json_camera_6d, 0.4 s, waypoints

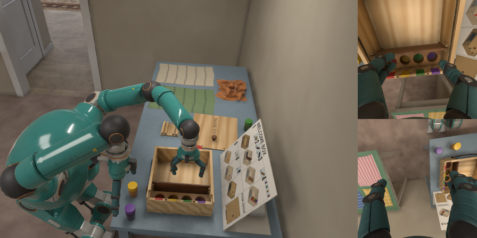R -163 206 849, -4 77 63, 14 -62 77, 126, tips 0 -75 146, 12 74 147, -12 74 147. L 37 220 1198, -1 78 63, 98 14 -16, 92, tips 0 55 145, 12 -54 146, -12 -54 147. Base. Camera 1090, 4 -77 -63
{"right": {"position": [-0.163, 0.206, 0.849], "rotation": [-0.989, -0.119, 0.086, 0.142, -0.624, 0.769], "gripper": 0.126, "thumb": [0.000, -0.075, 0.146], "index": [0.012, 0.074, 0.147], "middle": [-0.012, 0.074, 0.147]}, "left": {"position": [0.037, 0.220, 1.198], "rotation": [0.209, -0.615, 0.761, 0.978, 0.137, -0.159], "gripper": 0.092, "thumb": [0.000, 0.055, 0.145], "index": [0.012, -0.054, 0.146], "middle": [-0.012, -0.054, 0.147]}, "base": [0.000, 0.000, 0.000]}

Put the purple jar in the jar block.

{"right": {"position": [-0.163, 0.206, 0.849], "rotation": [-0.989, -0.119, 0.086, 0.142, -0.623, 0.769], "gripper": 0.126, "thumb": [0.000, -0.075, 0.146], "index": [0.012, 0.074, 0.147], "middle": [-0.012, 0.074, 0.147]}, "left": {"position": [0.037, 0.153, 1.252], "rotation": [0.473, -0.595, 0.650, 0.880, 0.286, -0.379], "gripper": 0.086, "thumb": [0.000, 0.052, 0.146], "index": [0.012, -0.050, 0.146], "middle": [-0.012, -0.050, 0.147]}, "base": [0.000, 0.000, 0.000]}
